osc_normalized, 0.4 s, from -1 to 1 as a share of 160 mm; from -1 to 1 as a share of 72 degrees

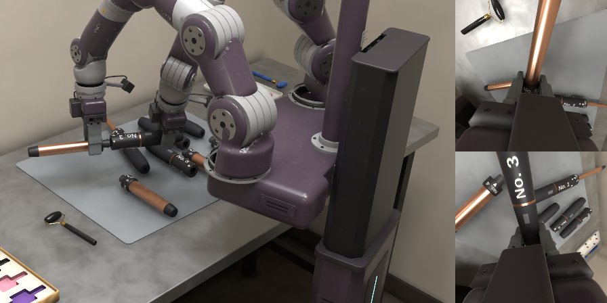R 350 2 963, 30 -26 -92, 70 -59 40, 34. L 458 132 963, -8 6 -99, 76 -64 -11, 34. Base. Camera -497 1322 1814, 40 -78 -49, -87 -49 7

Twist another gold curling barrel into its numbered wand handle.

[0.000, 0.000, 0.000, 0.000, 0.000, 0.000, 1.00, -0.027, -0.035, 0.002, 0.000, 0.000, 0.000, 1.00, 0.000, 0.000, 0.000]
